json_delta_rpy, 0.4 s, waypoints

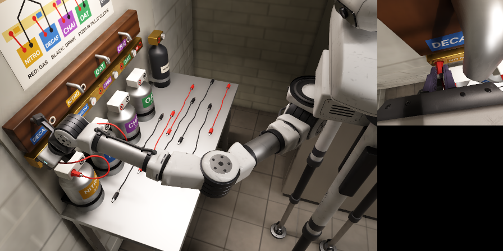R 937 334 325, 67 1 -74, 0 -100 -2, 17. Base. Camera 356 671 987, 25 -64 -73, -95 -32 -4

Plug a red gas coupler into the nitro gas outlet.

{"arm": {"position": {"x": -1.9, "y": -0.6, "z": 2.0}, "rotation": {"roll": 0.0, "pitch": 0.3, "yaw": -0.2}, "grip": 0.25}, "base": {"forward": -0.3, "left": 0.2, "turn_left": 0.0}}
